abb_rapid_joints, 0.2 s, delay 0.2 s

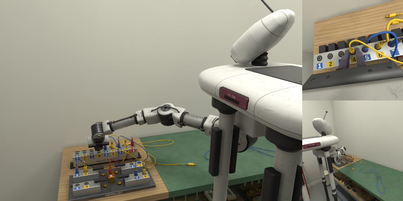R joints -31 95 -115 51 67 -70 91, 789 545 92, 66 0 -75, 1 -100 1, 20. Torso joints 667. Base. Camera -588 589 774, 93 -24 -29, -26 -96 -2
MoveAbsJ [-30.6,95.3,-115.3,50.9,67.4,-69.8,90.7], vmax, fine, tool0;
g_MoveTo 19.5;
Set_torso [667.4];
Set_base [0.0,0.0,0.0];

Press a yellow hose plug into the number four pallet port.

MoveAbsJ [-30.3,96.1,-115.0,52.3,67.4,-70.8,91.2], vmax, fine, tool0;
g_MoveTo 25.6;
Set_base [0.0,0.1,0.0];
